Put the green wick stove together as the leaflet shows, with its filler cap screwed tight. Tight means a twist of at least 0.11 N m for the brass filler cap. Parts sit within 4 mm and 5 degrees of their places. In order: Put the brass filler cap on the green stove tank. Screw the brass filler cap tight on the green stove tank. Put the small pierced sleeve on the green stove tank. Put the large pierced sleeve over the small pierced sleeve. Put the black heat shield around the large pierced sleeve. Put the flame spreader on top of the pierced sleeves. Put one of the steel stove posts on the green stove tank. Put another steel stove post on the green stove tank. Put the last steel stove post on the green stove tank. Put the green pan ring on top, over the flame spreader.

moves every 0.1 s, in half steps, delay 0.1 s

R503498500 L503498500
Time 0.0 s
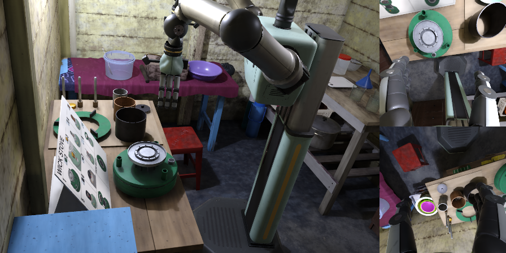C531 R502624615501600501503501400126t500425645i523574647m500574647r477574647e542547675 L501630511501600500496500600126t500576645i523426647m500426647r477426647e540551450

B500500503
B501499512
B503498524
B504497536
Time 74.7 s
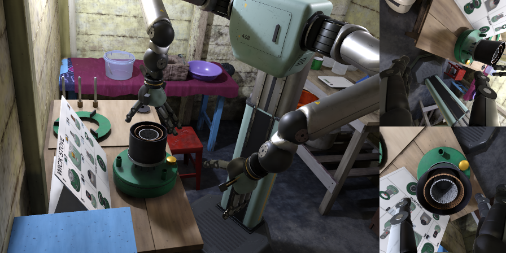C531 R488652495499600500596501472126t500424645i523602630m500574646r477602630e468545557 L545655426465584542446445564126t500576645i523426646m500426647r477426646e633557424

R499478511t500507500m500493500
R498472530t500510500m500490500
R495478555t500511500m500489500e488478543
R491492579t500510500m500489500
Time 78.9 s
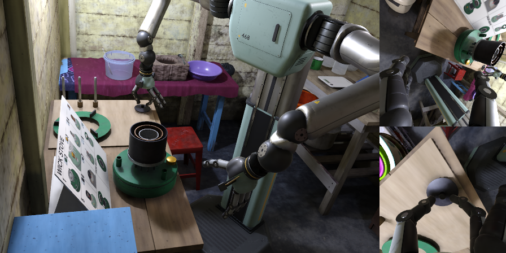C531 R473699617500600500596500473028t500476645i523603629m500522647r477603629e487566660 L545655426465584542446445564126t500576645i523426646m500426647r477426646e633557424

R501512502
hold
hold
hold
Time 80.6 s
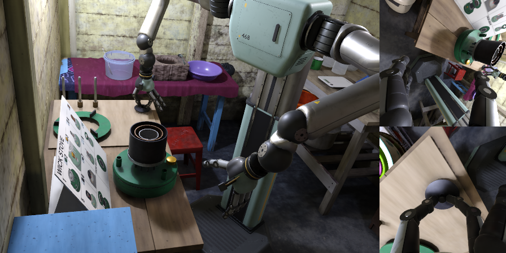C531 R473700617500600500596500473013t500482645i523603629m500513647r477603629e486567659 L545655426465584542446445564126t500576645i523426646m500426647r477426646e633557424

Rt500516494i500494505m500485493r500494505
R503498500t500516494i500494505m500482492r500494505
R503484500i500494505r500494505
R503464498t500514495i500494505r500494505
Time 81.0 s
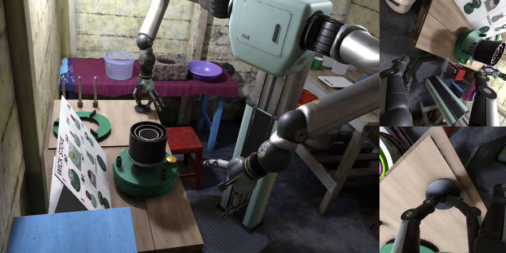C531 R473699617500600500596500473010t500485645i523597634m500513646r477597634e487566660 L545655426465584542446445564126t500576645i523426646m500426647r477426646e633557424

R505446481i500494505r500493505
R506438459i500494505r500493504
R511432433r500493504
R513430413i500497502r500493504
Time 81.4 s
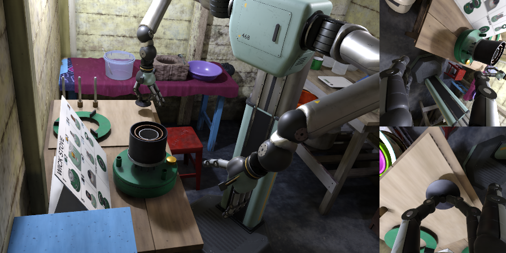C531 R474687609500600500596500473010t500486645i523590639m500513646r477588640e489564662 L545655426465584542446445564126t500576645i523426646m500426647r477426646e633557424

R514430398r500493504
R515430386r500493504
R515434384r500493503
R517438382
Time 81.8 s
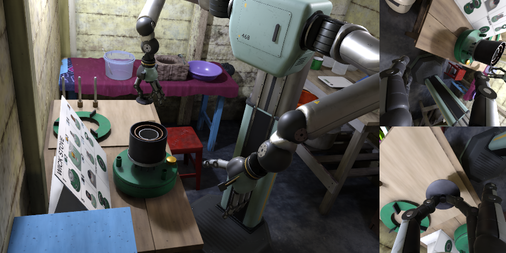C531 R477672585499600500596501473010t500486645i523587641m500513646r477581644e478567651 L545655426465584542446445564126t500576645i523426646m500426647r477426646e633557424

R518440381
R517442380500500497500
R519444376e434476361
R519448376e446448354 Le497504500
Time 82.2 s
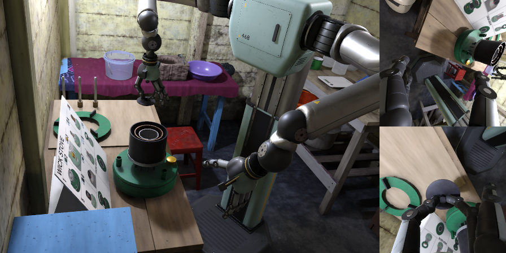C531 R480660559500600500596500473010t500486645i523587641m500513646r477578645e463566625 L545655426465584542446445564126t500576645i523426646m500426647r477426646e633557424

R517448377e464428350
R519450376e480420355
R517454377e498422359
R516458378e510444370
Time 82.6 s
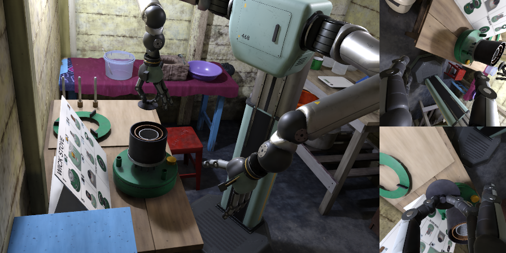C531 R484649531500600501596500473010t500486645i523587641m500513646r477578645e458550593 L545655426465584542446445564126t500576645i523426646m500426647r477426646e633557424

R517464382e517468382
R516472388e521482394
R514482402e529474404
R513490416e531474417
